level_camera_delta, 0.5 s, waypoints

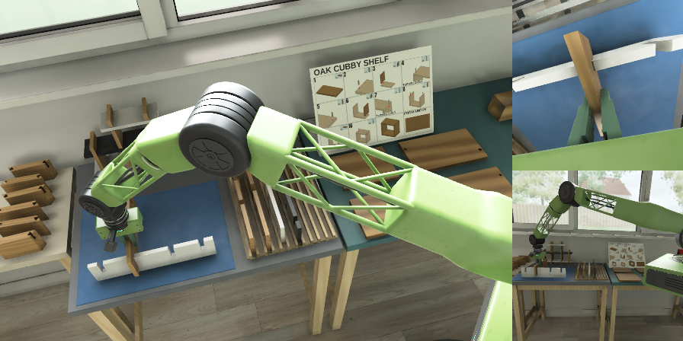R -423 1034 618, 0 100 0, -98 0 -22, 11. Base. Camera 1099, -5 76 65, 100 7 0

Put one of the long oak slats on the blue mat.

R500526500500500500489 B500500500
